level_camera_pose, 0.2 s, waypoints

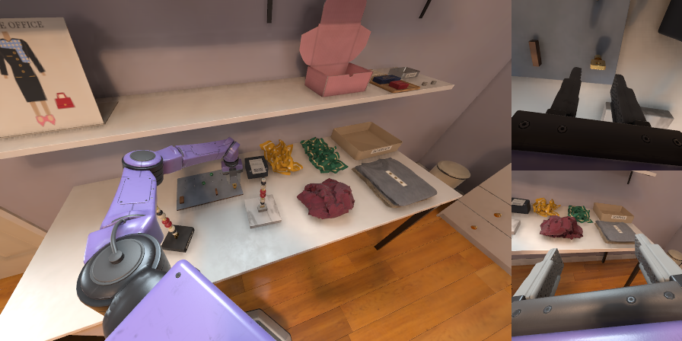R 530 382 -117, 3 12 99, 92 -38 2, 94. L -113 656 585, -1 100 1, 98 0 22, 40. Head 34 45. Camera 1541, 0 71 71, 100 0 0
R633595221503512599592462502094 L472664396499600501598500522040 E500500

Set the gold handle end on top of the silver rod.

R633595220503512599592462502094 L472666398500600500598500521040
